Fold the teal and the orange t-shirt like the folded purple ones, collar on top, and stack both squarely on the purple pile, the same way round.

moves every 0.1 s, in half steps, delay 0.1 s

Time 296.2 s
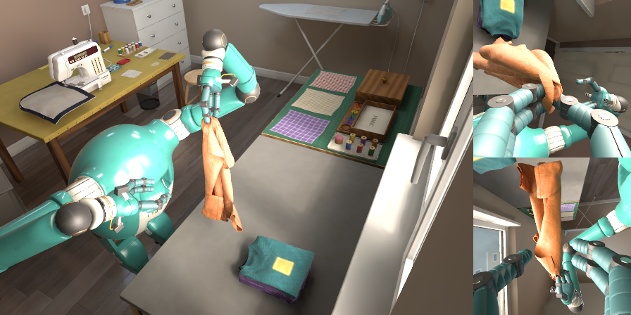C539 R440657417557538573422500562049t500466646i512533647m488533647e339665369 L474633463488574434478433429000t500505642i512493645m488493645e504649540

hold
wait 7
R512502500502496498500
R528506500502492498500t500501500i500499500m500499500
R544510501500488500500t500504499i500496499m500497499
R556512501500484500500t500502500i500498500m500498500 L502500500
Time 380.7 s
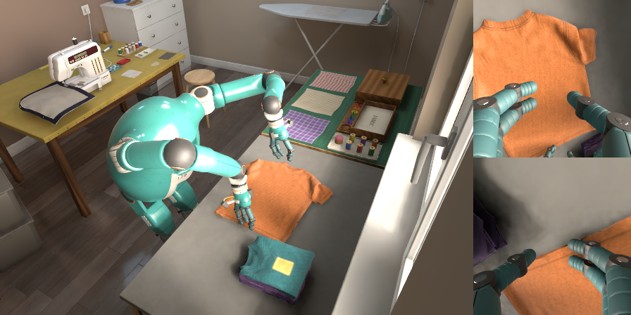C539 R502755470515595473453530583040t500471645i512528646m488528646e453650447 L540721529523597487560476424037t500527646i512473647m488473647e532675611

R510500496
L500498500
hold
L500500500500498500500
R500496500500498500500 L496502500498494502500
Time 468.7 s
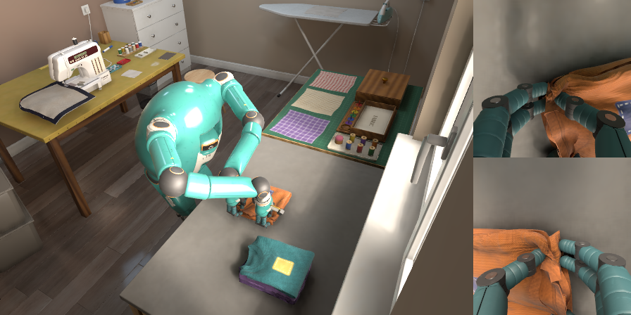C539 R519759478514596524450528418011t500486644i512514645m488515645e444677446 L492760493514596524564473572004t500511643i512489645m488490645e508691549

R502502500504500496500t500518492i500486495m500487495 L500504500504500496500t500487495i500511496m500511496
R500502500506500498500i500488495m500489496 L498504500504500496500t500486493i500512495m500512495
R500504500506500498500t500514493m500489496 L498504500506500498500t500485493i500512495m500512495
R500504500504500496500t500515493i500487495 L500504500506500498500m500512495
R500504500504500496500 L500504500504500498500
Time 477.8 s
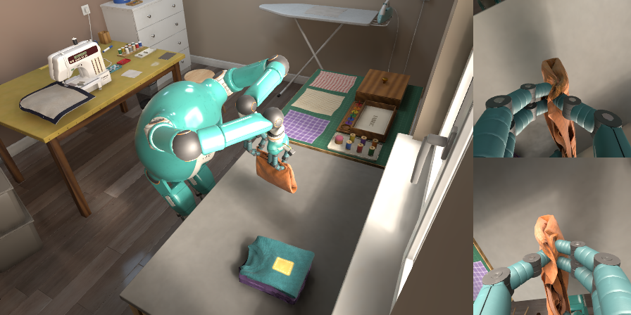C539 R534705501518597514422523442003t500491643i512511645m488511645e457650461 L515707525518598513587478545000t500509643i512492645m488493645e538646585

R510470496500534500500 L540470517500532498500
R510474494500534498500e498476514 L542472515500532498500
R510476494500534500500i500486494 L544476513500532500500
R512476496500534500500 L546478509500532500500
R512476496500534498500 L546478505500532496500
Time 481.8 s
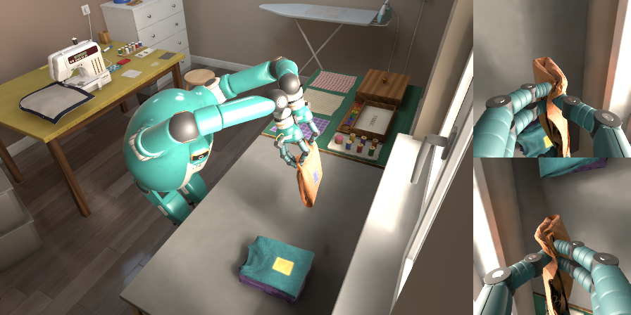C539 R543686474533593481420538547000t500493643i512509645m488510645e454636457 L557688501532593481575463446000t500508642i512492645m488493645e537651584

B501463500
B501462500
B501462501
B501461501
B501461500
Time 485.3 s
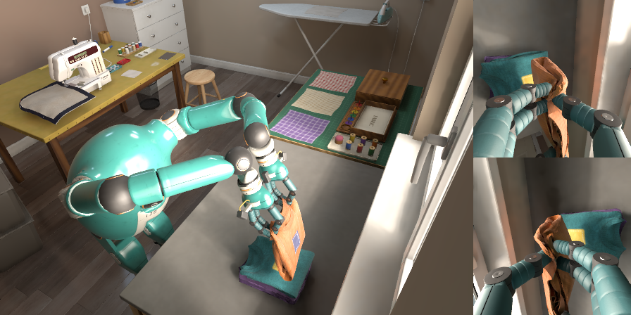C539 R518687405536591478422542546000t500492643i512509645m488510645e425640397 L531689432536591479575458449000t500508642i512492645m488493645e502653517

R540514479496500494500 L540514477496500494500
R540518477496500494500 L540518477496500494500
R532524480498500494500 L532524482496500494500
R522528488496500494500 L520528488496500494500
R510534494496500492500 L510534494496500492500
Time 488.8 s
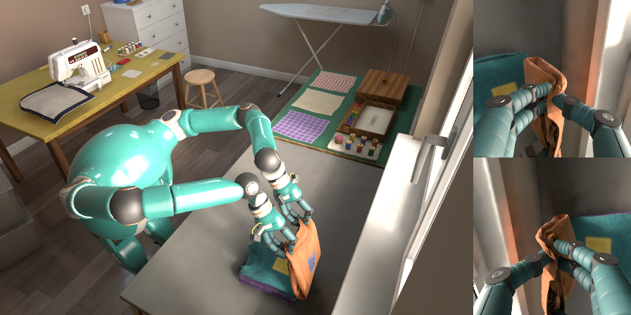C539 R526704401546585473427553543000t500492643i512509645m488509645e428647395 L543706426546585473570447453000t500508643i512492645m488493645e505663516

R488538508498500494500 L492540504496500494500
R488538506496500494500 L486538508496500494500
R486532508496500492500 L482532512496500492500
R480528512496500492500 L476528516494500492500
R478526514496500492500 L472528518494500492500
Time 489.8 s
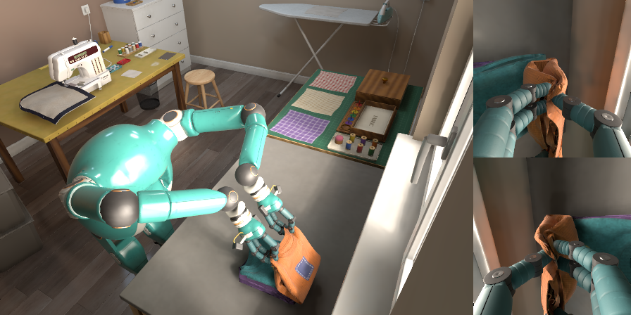C539 R517720406557575467435566538000t500492643i512509645m488509645e425646391 L532722432557575467562434458000t500508643i512492644m488493645e509668525

R478530514496500492500 L474530516494500492500
R478528512494500492500 L474528514494500492500
R476528514494500492500e504504502 L474528516496500492500i500512495
R476528516496500490500 L474528516496500492500
R476526514496500490500 L474526516494500492500
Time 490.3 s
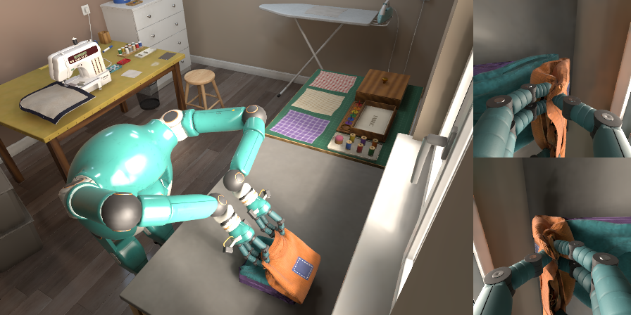C539 R511728410563569463441573535000t500492643i512509645m488509645e426648391 L525730436563569463557428461000t500508643i512492644m488493645e510673528

R476524514494500492500 L474526516494500490500
R476526514494500492500t500517491 L474526516496500490500e502514498
R480520514496500494500 L478520512496500494500e500508496
R484514510498500496500 L484514508498500496500
R492508504i500486494 L490508504
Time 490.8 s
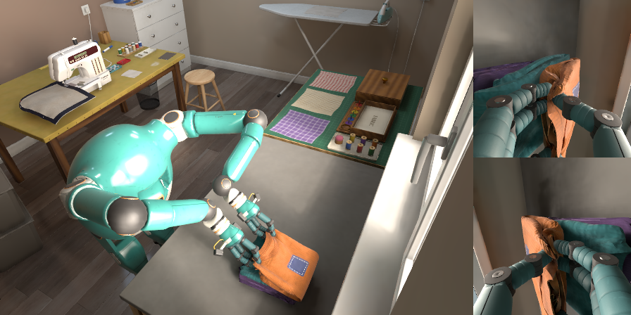C539 R505734413568562461446578532000t500492643i512509645m488509645e428652391 L518736440568562460551422464000t500508643i512492645m488493645e510677527

Rm500488495 Lt500484492
hold
Lm500513494
hold
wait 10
R496502502498500498500 L498502504498500498500
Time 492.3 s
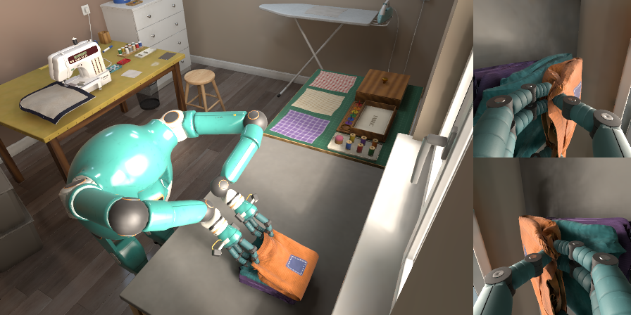C539 R504735413568562461447578531000t500492643i512509645m488509645e428652391 L518736440568562460551422464000t500508643i512492645m488493645e510677527

R492504506 L496506506
R490508508 L492508508
R490510512500500498500 L490510510500500498500
R488512512 L490512510
R488512512498500498500 L490512510498500498500
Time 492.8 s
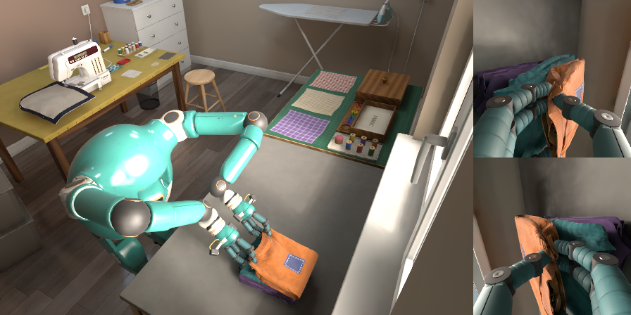C539 R502737416569561460448580531000t500492643i512509645m488509645e430654391 L516738442569560460549420465000t500508643i512492645m488493645e511679528

R488512512498500498500e510504510 L488512510498500498500
R488512510 L490512510
R492510508500500498500 L492510508500500498500
R494508506 L496506506
L496506502
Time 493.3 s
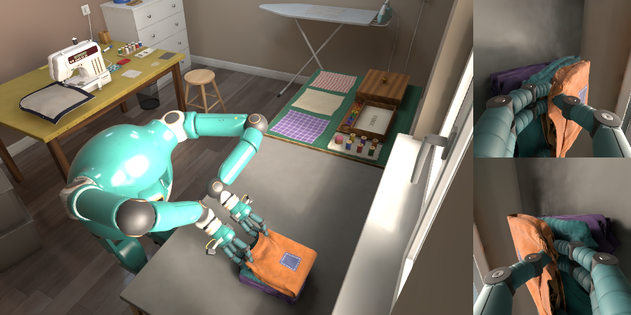C539 R499740418570559459449581530000t500492643i512509645m488509645e432656393 L513741445570559459548419465000t500508643i512492645m488493645e511682528

hold
hold
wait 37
R496502502 L496502504
R492502506 L494502506
R492504508 L492504508
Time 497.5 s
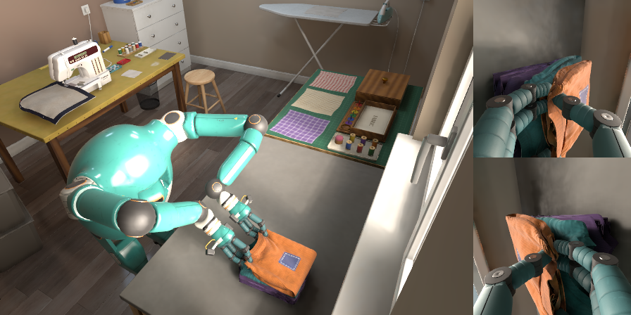C539 R499740418570559459449581530000t500492643i512509645m488509645e432656393 L512742445570559459548419465000t500508643i512492645m488493645e511682528

R492504506 L492504508
hold
hold
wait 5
R500498500t500515493i500487495m500489496 Lt500486493i500511495m500512495
Rt500513494i500489496m500491497 L500498500t500488494i500510496m500510496
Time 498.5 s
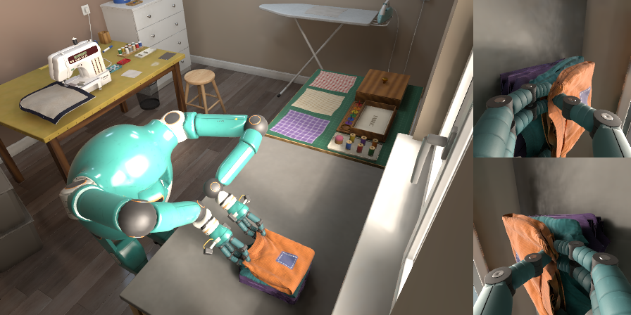C539 R497741419570559459449581530000t500492643i512509645m488509645e432657393 L511742446570559459548419465000t500508643i512492645m488493645e511683528

R500498500t500509496i500493497m500494498 Lt500492497i500506498m500507498
R500498500t500499499i500501499m500501500 L500496500t500501500i500498500m500498500
R500496500t500492501i500506500m500507501 Lt500508502i500492502m500492501e498488496
Rt500492502i500506501 L500498500500500502500t500508502m500492501
R502498500500500502500t500488502i500510501m500509501 L500498500t500512502i500490501m500489501
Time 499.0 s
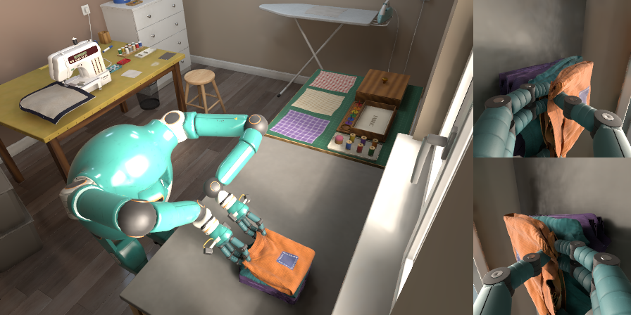C539 R497740419570559459449581530008t500487644i512513646m488513646e432656393 L511742446570559459548419465007t500513644i512488646m488489646e511681528

R502498500t500493501i500506501m500505501 Lt500505500i500495500m500494500
Rt500494500i500506500m500506500 L500496500t500506500i500494500m500494500
hold
R500498500t500495500i500505500m500505500 L500496498t500505500i500494500m500494500
R500496498 Li500496500m500496500
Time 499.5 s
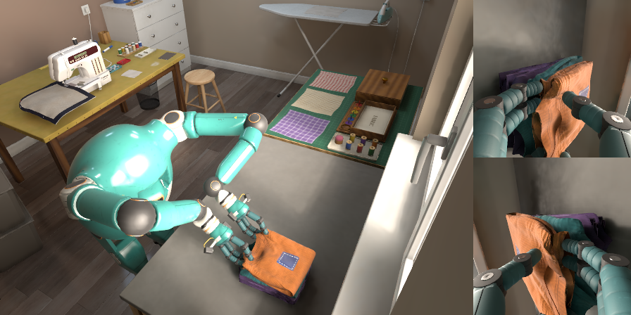C539 R498740419569560459448580530027t500478646i512521647m488521646e432656393 L511741446569560459549420465026t500523645i512479647m488479647e511680528

hold
R500500500t500499500
Rm500501500
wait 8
R494500504502500502500 L494500504502500502500
R488500508502500504500t500499500i500501500m500501500 L486500510502500504500t500501500i500499500m500499500
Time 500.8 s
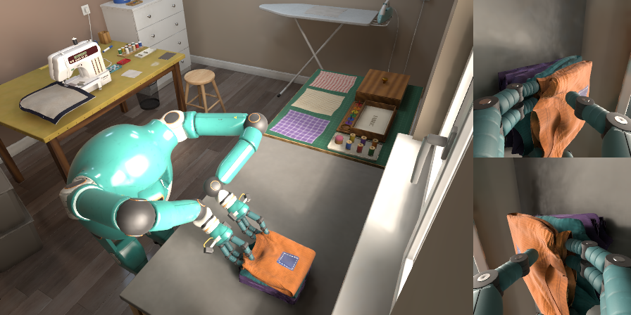C539 R498739419569560459448580530033t500474646i512525647m488524647e432655393 L511741446569560459549420465032t500525645i512476647m488476647e511680528

R480498512502500504500e498488504 L478498516502500504500
R474498514504500506500t500499500i500502500m500502500e496486504 L472500518504500506500t500502500i500498500m500498500
R470498516504500508500 L470498520506500508500
R468498516506500508500t500498500i500502500m500502500 L470498520506500508500t500502500i500498500m500498500
R468494516506500510500 L470494520506500510500
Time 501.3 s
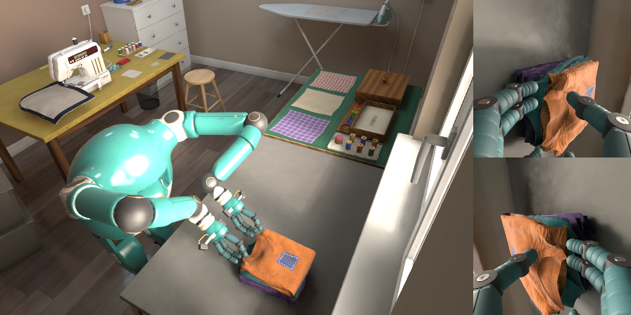C539 R491739423566565462444576532036t500473646i512526647m488526647e430653393 L504740451566565462553424462036t500527645i512474647m488474647e511679529

R468488514506500510500t500498500i500502500m500502500 L470490522506500510500t500502500i500498500m500498500
R468484512506500510500 L474486522506498510500
R470484510506500512500t500497500i500503500m500503500e482474500 L478484522506498512500t500503500i500497500m500497500
R472482506506500512500 L482482522508500512500
R474480506506500510500t500497500i500503500m500503500 L484480520506500510500t500503500i500497500m500496500
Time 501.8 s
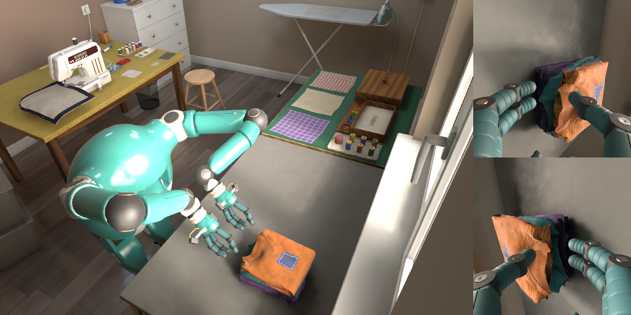C539 R482736426559573466437568537042t500470646i512529647m488529647e425647391 L497737456559573466561432459042t500530645i512471647m488471647e511675531

R474476504506500510500 L484476520506500510500
R476472502506500512500t500497500i500503500m500503500 L486474520506500510500t500503500i500496500m500497500e496466518
R478468500506502510500m500503500 L488468520506500510500t500503500i500497500e496466522
R478468498506502510500t500497500i500503500m500503500 L490468522506500510500t500503500i500497500m500497500e496470526
R482474496506500508500 L494474518506500508500m500498500e498480522
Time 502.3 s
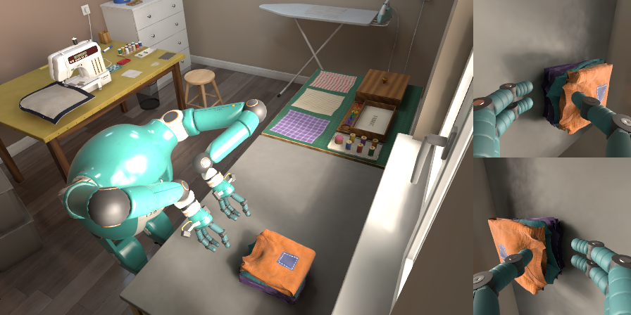C539 R476729427552579469431561540049t500467646i512532647m488532647e419641389 L493731461552579469566439456049t500534645i512467647m488468647e510669536

R488480496504500506500 L498480512504500506500e500486518
R494490498502500504500 L500488506502500504500e500494510
Le498496504
hold
hold
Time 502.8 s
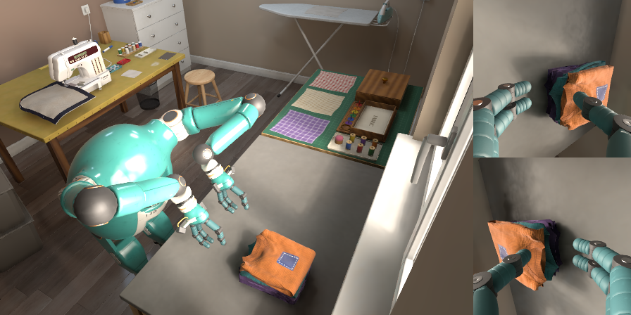C539 R473725427548583472428556542052t500465646i512534647m488534647e414638387 L492727464548583472569444454052t500535645i512466647m488466647e509666540

hold
hold
R498496498500500502500t500498500i500502500m500502500 L500498502502500502500t500502500i500498500m500498500
R496494494502500502500t500496500i500504500m500504500 L502494506t500504500i500496500m500496500
R492490492504500504500t500496500i500504500m500504500 L502490510502500504500t500504500i500496500m500496500
R488488490504500506500t500497500 L500488512504500506500t500504500i500496500m500496500
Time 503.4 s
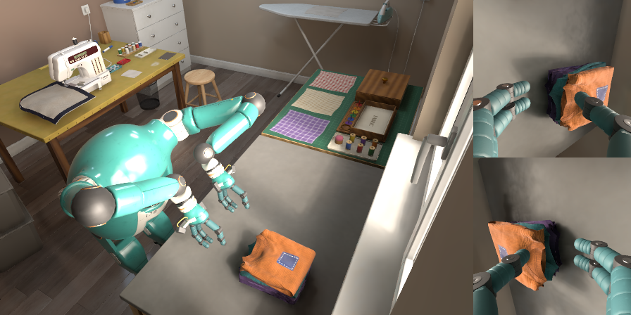C539 R472724426547584473428555542057t500463646i512536647m488536647e413638386 L493726465547584472569445453057t500538645i512464647m488464647e509665540

R486486490502500506500t500495500i500505500m500505500 L502486514504500506500t500505500i500495500m500495500
R486488488504500506500t500496500i500504500m500504500 L502486514504500506500
R488488488504500506500t500494500i500506500m500506500 L502488514504500506500t500505500i500494500m500494500
R488486488504500506500t500497500i500504500m500504500 L502488512504500506500i500496500m500496500
R488486490504500508500t500494500i500506500m500506500 L502486514504500506500t500506500i500494500m500494500
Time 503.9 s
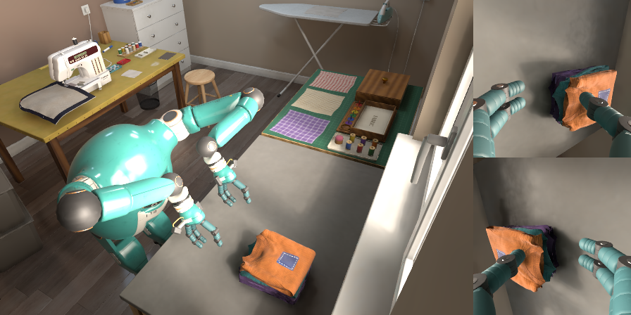C539 R468720423542587476424548544070t500456646i512543647m488543647e405637382 L493722469542587476573452451071t500544645i512457647m488457647e508663547

R488486490504500508500t500496500 L502486514504500508500t500504500i500496500m500496500
R488488490504500506500t500494500i500506500m500506500 L502486514504500508500t500506500i500494500m500494500
R486488488504500506500 L502488514504500506500t500504500i500496500m500496500
R486488488502500506500t500494500i500506500m500506500 L502488516504500506500t500506500i500494500m500494500
R488486488502500506500t500497500i500503500m500504500 L502488516504500506500t500503500i500497500m500497500
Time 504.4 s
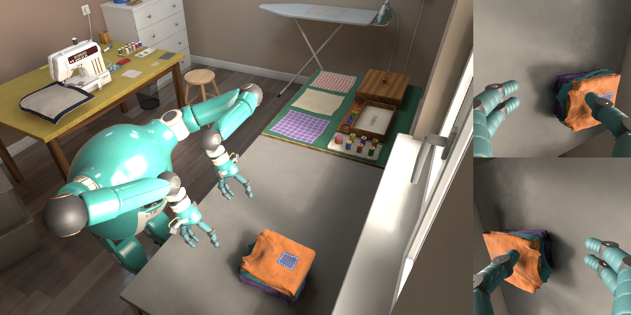C539 R465717420537591479422542546083t500449646i512550647m488549647e400637379 L493719473537590479575457450083t500551645i512450647m488450647e507661551

R488486490504502506500t500494500i500506500m500506500 L504488514504500506500t500506500i500494500m500494500
R486488490504500506500t500497500i500503500m500503500 L504488514t500503500i500497500m500497500
R486488488502500506500t500493500i500507500m500507500 L502488514502500504500t500507500i500493500m500493500
R488488488502500506500t500497500i500503500m500503500e482512486 L502488516504500506500t500502500i500497500m500497500
R488488488504500506500t500492500i500507500m500507500 L502486516504500506500t500507500i500493500m500493500e492490518
